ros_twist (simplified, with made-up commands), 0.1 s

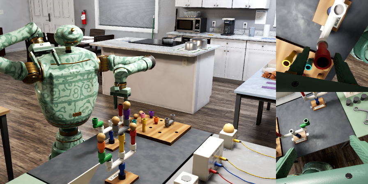R 291 -204 459, 60 14 -78, 23 -97 0, 110. L 412 158 184, 0 -1 -100, -86 -51 0, 50. Base. Camera 1771 -721 781, -77 57 -30, 59 81 1

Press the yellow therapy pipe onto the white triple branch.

right_twist: {linear: {x: 0.000, y: 0.000, z: 0.000}, angular: {x: 0.00, y: 0.00, z: 0.00}}
right_gripper: {position: 0.110}
left_twist: {linear: {x: 0.005, y: 0.009, z: 0.122}, angular: {x: 0.00, y: 0.00, z: 0.00}}
left_gripper: {position: 0.050}
cmd_vel: {linear: {x: 0.000, y: 0.000}, angular: {z: 0.00}}
